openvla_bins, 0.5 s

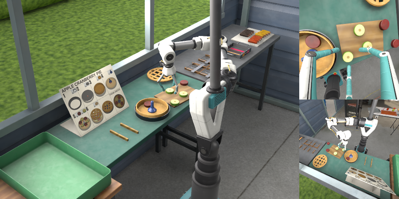R 137 -68 2456, 10 69 71, 99 -14 -1, 75, tips 0 -44 199, 38 22 199, -38 22 199. Base. Camera 1355, 0 -85 -53

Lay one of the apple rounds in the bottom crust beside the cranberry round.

152 147 143 128 155 145 111 128 128 128 128 128 128 128 128 128 128 128 128
